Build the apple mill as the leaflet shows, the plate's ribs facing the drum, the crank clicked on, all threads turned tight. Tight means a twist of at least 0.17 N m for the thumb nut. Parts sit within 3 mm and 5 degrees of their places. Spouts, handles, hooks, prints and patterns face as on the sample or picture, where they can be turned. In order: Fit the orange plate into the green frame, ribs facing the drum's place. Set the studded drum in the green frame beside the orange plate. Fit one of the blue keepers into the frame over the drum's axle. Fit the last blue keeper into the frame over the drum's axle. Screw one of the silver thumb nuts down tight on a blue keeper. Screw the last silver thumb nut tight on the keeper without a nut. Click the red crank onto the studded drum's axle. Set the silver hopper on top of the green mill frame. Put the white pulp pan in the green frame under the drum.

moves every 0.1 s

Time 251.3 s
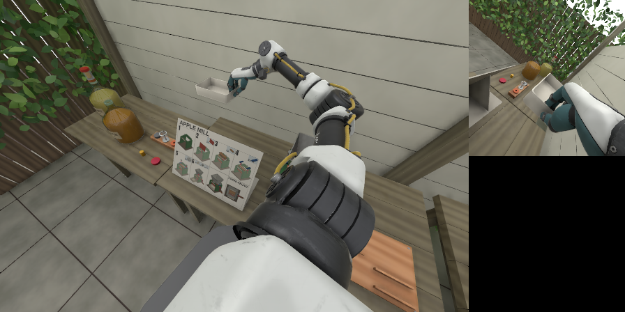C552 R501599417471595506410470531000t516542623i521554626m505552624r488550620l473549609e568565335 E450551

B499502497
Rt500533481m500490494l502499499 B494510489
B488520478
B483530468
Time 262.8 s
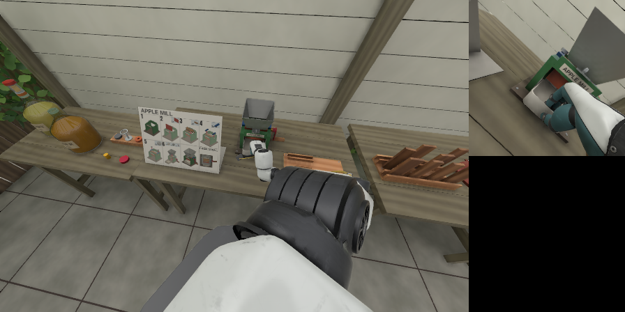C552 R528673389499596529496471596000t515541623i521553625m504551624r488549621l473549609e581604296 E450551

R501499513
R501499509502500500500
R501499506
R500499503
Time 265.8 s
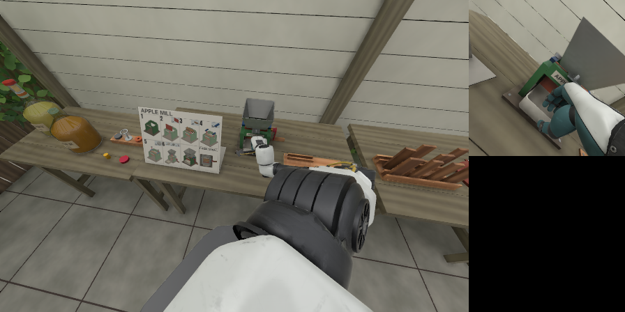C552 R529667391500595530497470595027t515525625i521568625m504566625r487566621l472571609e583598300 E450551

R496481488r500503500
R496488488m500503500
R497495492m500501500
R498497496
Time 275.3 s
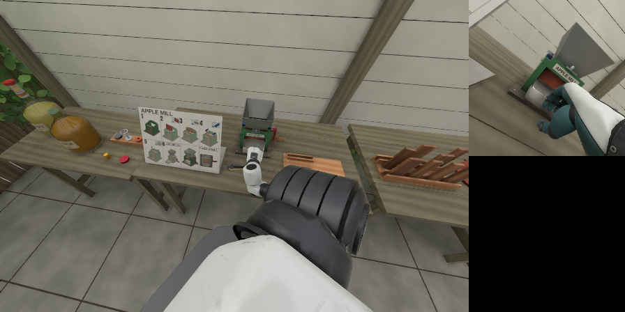C552 R525673382509588547515452587027t515526624i521568625m504568625r487569622l472571609e572617284 E450551

R500502509
R500500506
R500498503
R500499502
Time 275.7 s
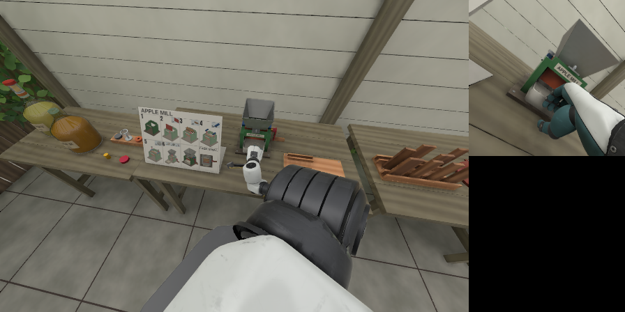C552 R526673385509588548515452586028t515525624i521568625m504568625r487569622l472571609e570618285 E450551

R500499502
hold
R499499501
hold
hold
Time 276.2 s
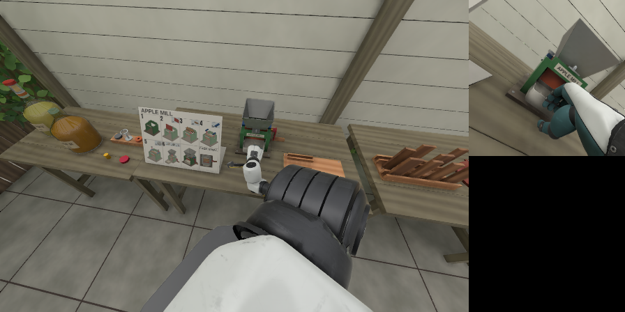C552 R526673386509587548515452586028t515525624i521568625m504568625r487569622l472571609e570618286 E450551

Rm500500501
hold
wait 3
R499498497m500500499
R498496492
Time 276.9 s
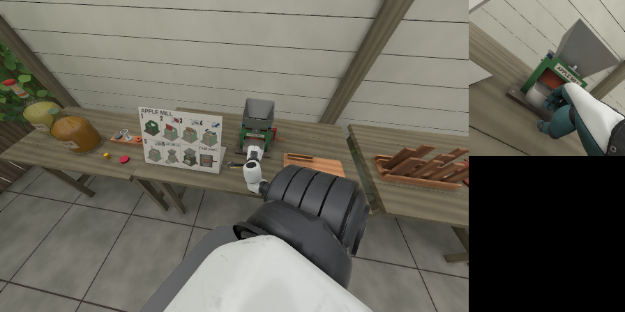C552 R526673385509588547515452586028t515525624i521568625m504568625r487569622l472571609e570618286 E450551

R498493486
R499489481499499500500t500494500i500506500m500506500r500506500l500505500
R502483477498498500500t500487500i500514500m500514500r500513500l500513500
R505477475497497500500r500513500
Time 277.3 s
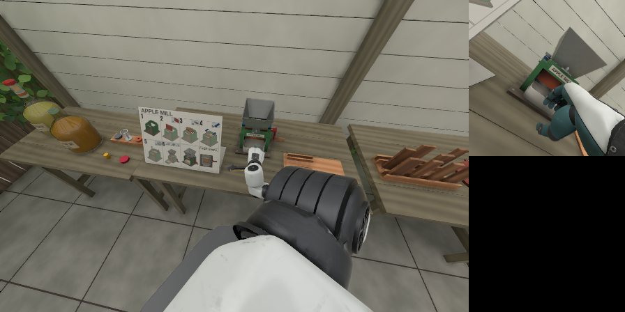C552 R526668377508588546514453587045t515517625i521577626m504577625r487577622l472580610e575615282 E450551

R507473474497496500500t500492500
R508471475497495501500i500502500m500502500
R507472476497496501500
R506474478497496500500
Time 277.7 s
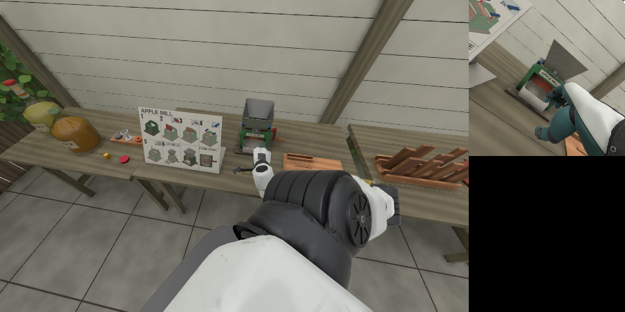C552 R529657366504590542509457590055t515512624i521582625m504582625r487582622l472584609e590598286 E450551

R504481484497497500500
R501487490
hold
hold
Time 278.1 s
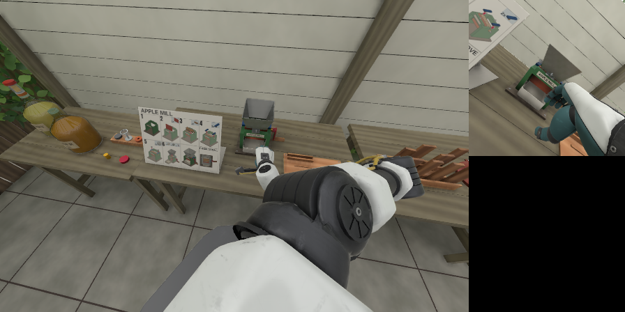C552 R531652362503591541507459591055t515512624i521582625m504582625r487582622l472584609e595583296 E450551

R499499499
hold
hold
hold
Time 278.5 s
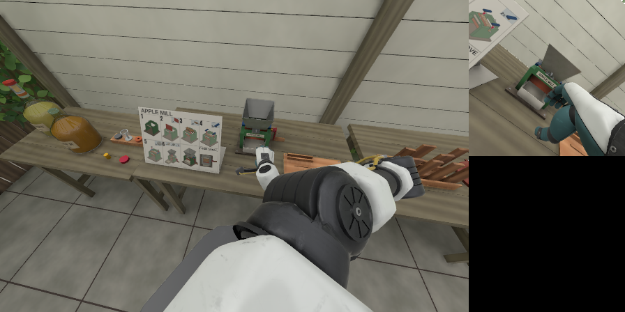C552 R531652362503591541507459591055t515512624i521582626m504582625r487582622l472584609e595583296 E450551

hold
hold
hold
hold
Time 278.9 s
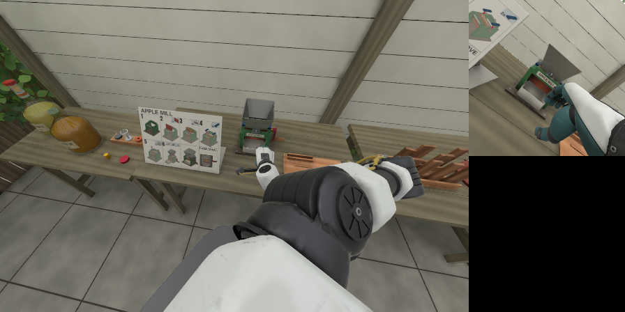C552 R531652362503591541507459591055t515512624i521582626m504582625r487582622l472584609e595583296 E450551

hold
hold
hold
hold
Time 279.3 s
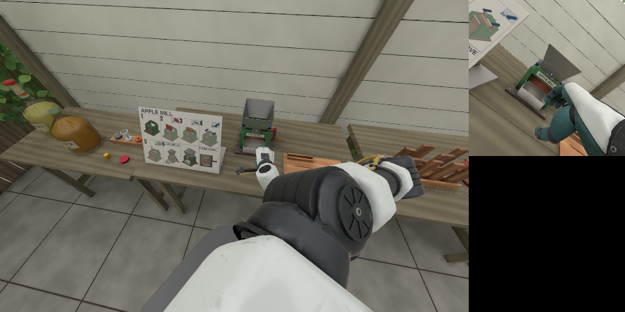C552 R531652362503591541507459591055t515512624i521582625m504582625r487582622l472584609e595583296 E450551

done
